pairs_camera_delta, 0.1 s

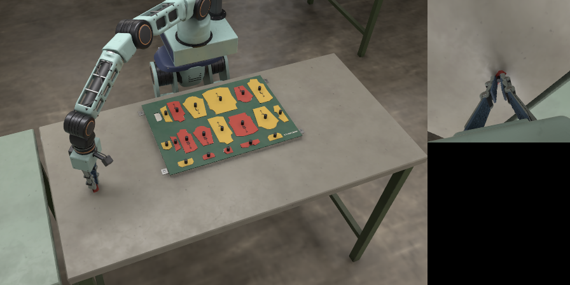R -400 131 1468, -7 65 76, -21 74 -64, 10. Base. Camera 1222, 2 -66 -76

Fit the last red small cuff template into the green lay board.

position x=+6 y=-23 z=-13 rotation rx=+0.0 ry=+0.2 rz=+0.2 grip=-10
